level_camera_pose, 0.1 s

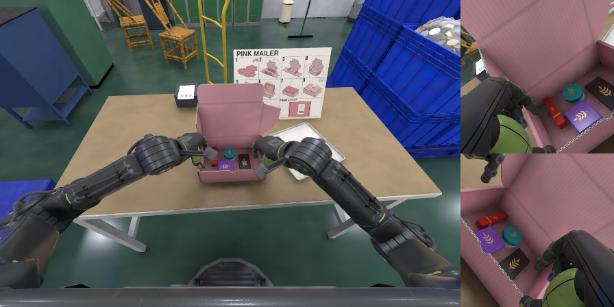R 95 478 336, -7 99 12, -41 -14 90, 23, tips 15 21 124, 15 73 125, 7 44 72, -10 40 64, -22 39 57. L -85 460 339, 18 98 11, -10 13 -99, 28, tips 15 -17 125, 15 -77 126, 6 -44 74, -10 -40 66, -21 -39 59. Base. Head 0 52. Camera 1394, 0 79 61, 100 0 0
R524619334493599512459486590023t500500500i500500500m500500500r500500500l500500500 L479615335518598511490513401028t500500500i500500500m500500500r500500500l500500500 B500500500 E500500

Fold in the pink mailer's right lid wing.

R529618335492599512455485588029t500495500i500504500m500499502r500500502l501499502 L481616334515598511491512401039t500507500i500494500 E501500
